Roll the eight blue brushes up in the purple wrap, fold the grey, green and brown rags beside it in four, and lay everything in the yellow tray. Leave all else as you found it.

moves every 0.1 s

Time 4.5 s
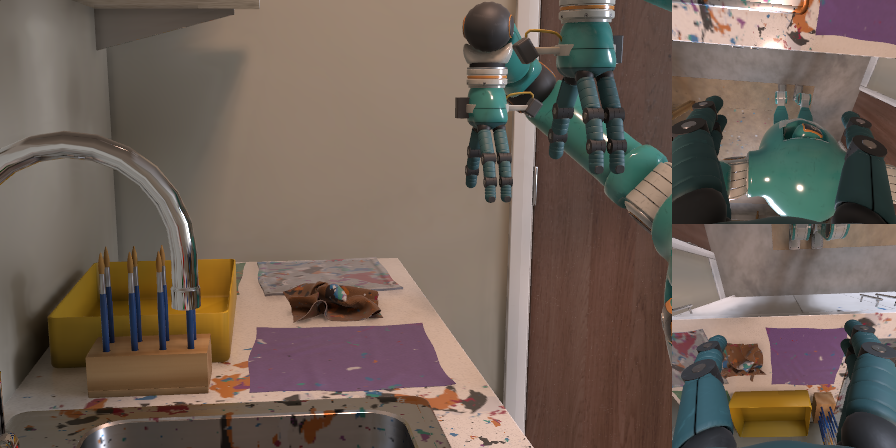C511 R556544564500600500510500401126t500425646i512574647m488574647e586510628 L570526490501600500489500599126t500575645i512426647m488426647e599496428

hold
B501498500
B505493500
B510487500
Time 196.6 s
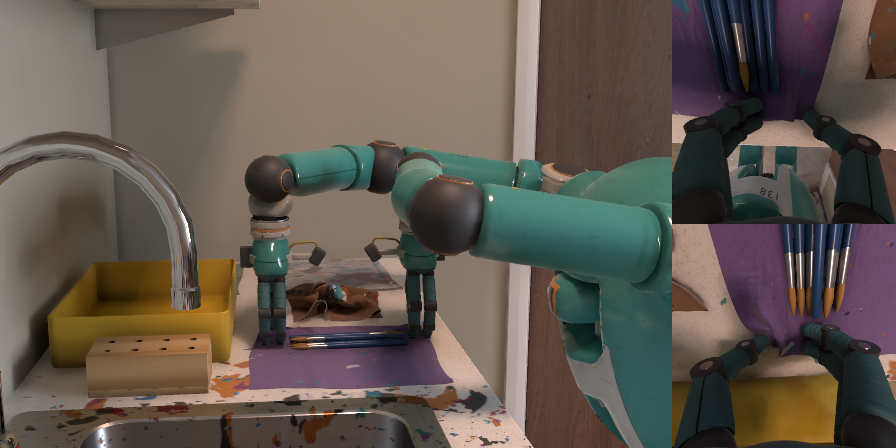C511 R474599559500600500508500400031t500477643i512525645m488525645e519544618 L531600565500600499493501600046t500531645i512468646m488469646e532544491

Rt500506500 L500503499t500486497i500511499m500511499
R500503499t500501500i500497500m500497500 Lt500486496i500512498m500511498
Rt500495501i500502501m500503501 L499503499t500489497i500510498m500510498
R499503499t500492503i500505502m500506502 L499503498t500494499i500507499m500507499
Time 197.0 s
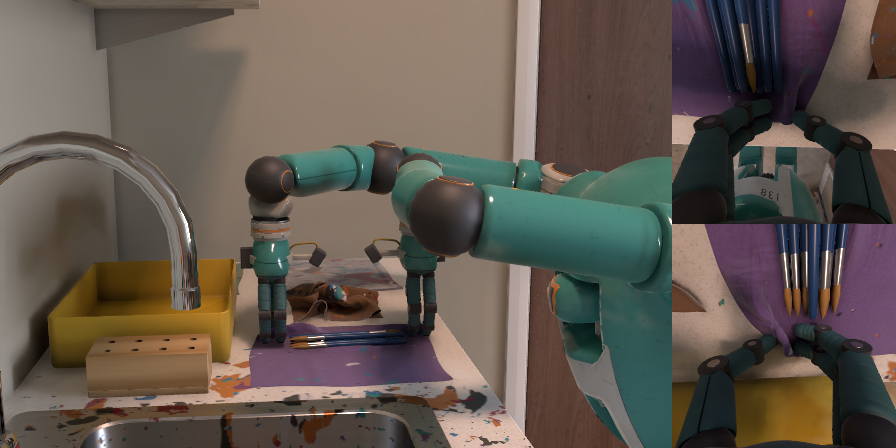C511 R474599558500600499508500400020t500482642i512519644m488519644e519544617 L531600564500600500493500600019t500516641i512480644m488480644e532544490

R499504499t500491503i500506502 Lt500500502i500502501m500502501
R500504499t500494503i500504502m500504502 L500503499m500500502
R500505499t500495502i500503502m500503502 L500503499t500503502i500499502
Rt500499501i500501501m500501501 L500504499m500498502
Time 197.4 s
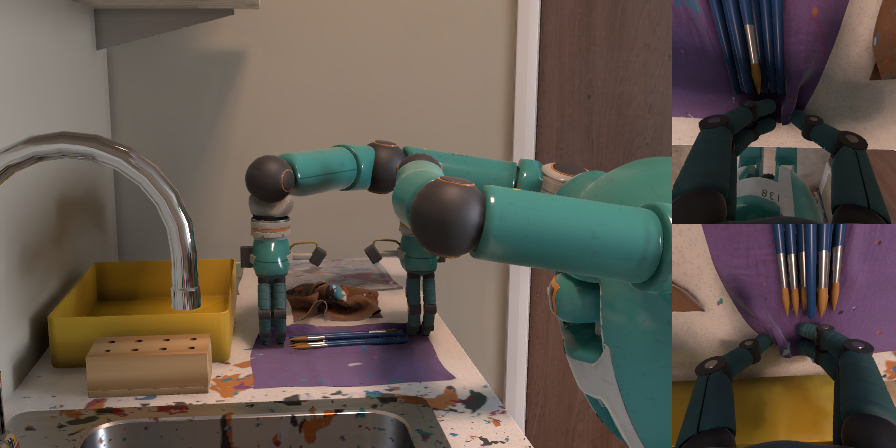C511 R474599558499600500508500400029t500477645i512523646m488523646e519544617 L531600564500600500493500600015t500516643i512484644m488484644e532544489

R500505499t500506498i500495499m500495499 L500504498t500504502i500497502m500496502
Rt500512497i500491498m500491498 Lt500503502m500496502
R500504499t500513496i500490497m500490497 L500504498t500499501i500499501m500499501
R499503499t500510497i500492498m500492498 L500504498t500495499i500503500m500503500
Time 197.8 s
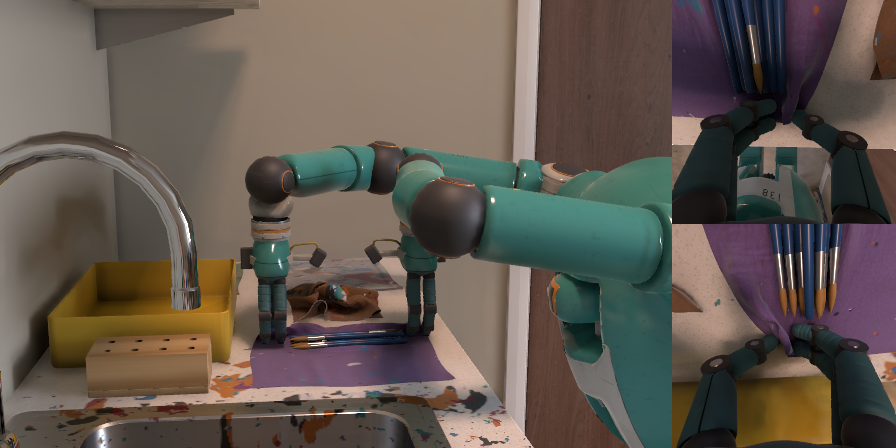C511 R474599557500600499508499400011t500487642i512515644m488515644e519544617 L531600563500600500493500600016t500517644i512484645m488484645e532544489

R499503499t500507498i500494499m500494499 L500504498t500489496i500507498m500507498
Ri500496500m500496500 Lt500491497m500506499
R500502500t500501501i500498501m500499501 Lt500496499i500503500m500503500
Rt500498503i500501502m500501502 L500502500t500501501i500500501m500500501
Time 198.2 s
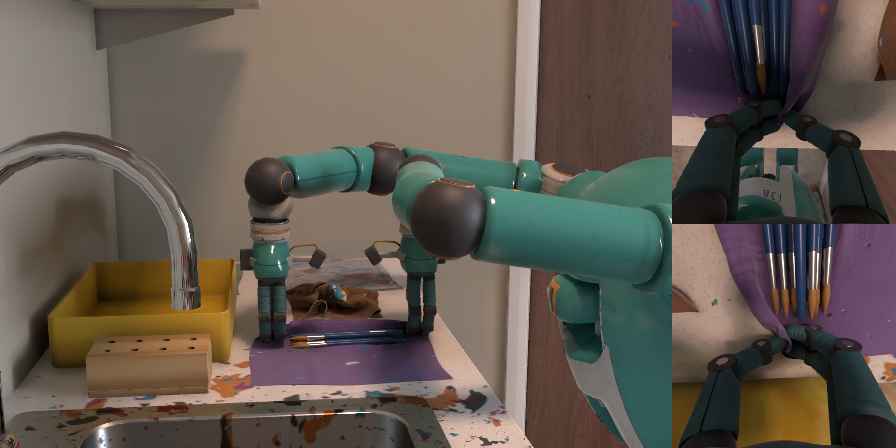C511 R474599557500600500508500400000t500493641i512510643m488510643e519545616 L531601563500600500493500600002t500508641i512489643m488489643e532544488

Rt500496503i500502502m500502502 Lt500503502i500499502m500498502
Lt500504502i500498502m500497502
Rt500496502i500503502m500503502 Lt500504502
Rt500496502 Li500497502m500497502
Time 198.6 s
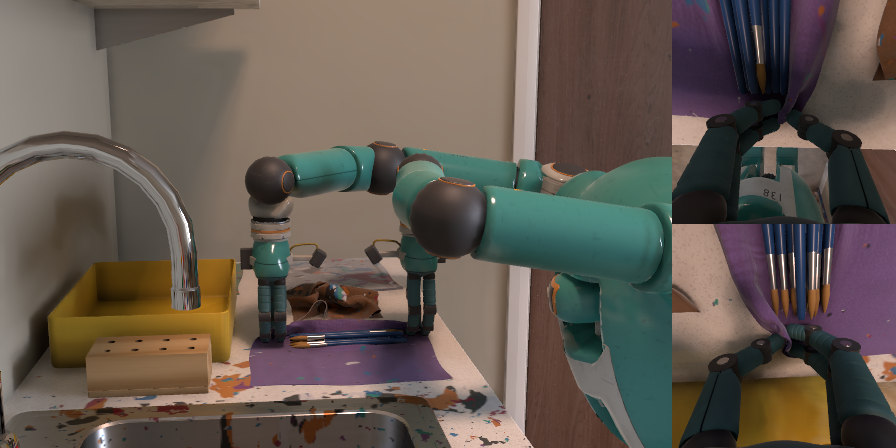C511 R474599557500600500508500400002t500491643i512510644m488510644e519544616 L531600563500600500493500600005t500511643i512489645m488489644e532544488

Rt500496502i500503502m500503502 Lt500503502m500497502
Rt500496502 Lt500503502
hold
hold
